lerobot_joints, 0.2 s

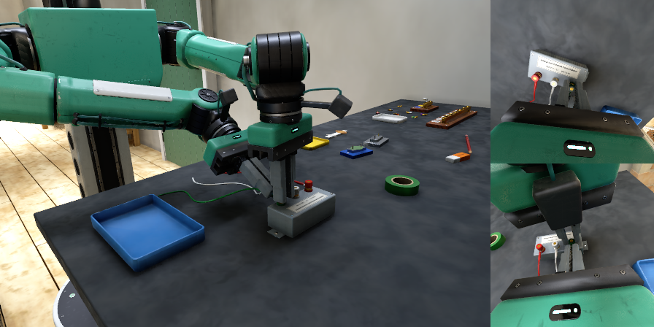R joints 85 11 -101 88 -156 70 92, 742 54 59, 85 6 -52, 7 -100 -1, 3. L joints 80 6 -69 48 -113 97 51, 775 57 61, 4 1 -100, 20 -98 -1, 13. Torso joints 578. Camera 1137 -294 301, -75 57 -35, 62 79 -4
{"right_j1.pos": 84.7, "right_j2.pos": 11.3, "right_j3.pos": -100.7, "right_j4.pos": 88.1, "right_j5.pos": -156.0, "right_j6.pos": 69.9, "right_j7.pos": 92.4, "right_grip.pos": 3, "left_j1.pos": 80.2, "left_j2.pos": 5.6, "left_j3.pos": -68.5, "left_j4.pos": 48.2, "left_j5.pos": -113.2, "left_j6.pos": 97.1, "left_j7.pos": 50.6, "left_grip.pos": 12, "t1.pos": 577.7}

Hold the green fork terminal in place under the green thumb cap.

{"right_j1.pos": 84.7, "right_j2.pos": 11.3, "right_j3.pos": -100.7, "right_j4.pos": 88.1, "right_j5.pos": -156.0, "right_j6.pos": 69.9, "right_j7.pos": 92.4, "right_grip.pos": 0, "left_j1.pos": 80.5, "left_j2.pos": 5.7, "left_j3.pos": -69.3, "left_j4.pos": 48.5, "left_j5.pos": -112.2, "left_j6.pos": 96.5, "left_j7.pos": 41.1, "left_grip.pos": 6, "t1.pos": 577.7}
